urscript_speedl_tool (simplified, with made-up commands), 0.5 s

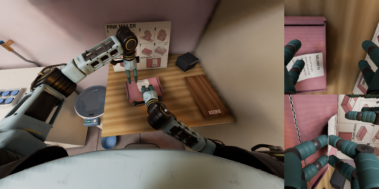R 22 439 307, -18 44 88, -9 -90 43, 0, tips 19 -10 129, 19 1 129, -19 0 128, -19 -12 129. L -65 418 407, -3 99 14, -21 -14 97, 92, tips 18 54 131, 19 -54 131, -19 -54 131, -19 54 131. Base. Head 0 58. Camera 1402, 0 85 53, 100 0 0

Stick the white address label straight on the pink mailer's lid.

right: speedl(in_tool([-0.002, -0.001, 0.000, 0.00, 0.00, 0.00]), a=5)
right: rq_move(254)
right: set_thumb([0.000, 0.000, 0.000])
right: set_index([0.000, 0.000, 0.000])
right: set_middle([0.000, 0.000, 0.000])
right: set_ring([0.000, 0.000, 0.000])
left: speedl(in_tool([-0.126, 0.028, 0.061, 0.00, 0.00, 0.02]), a=5)
left: rq_move(44)
left: set_thumb([0.000, 0.000, 0.000])
left: set_index([0.000, 0.000, 0.000])
left: set_middle([0.000, 0.000, 0.000])
left: set_ring([0.000, 0.000, 0.000])
set_base([0.000, 0.000, 0.000])
set_head([0.00, 0.00])
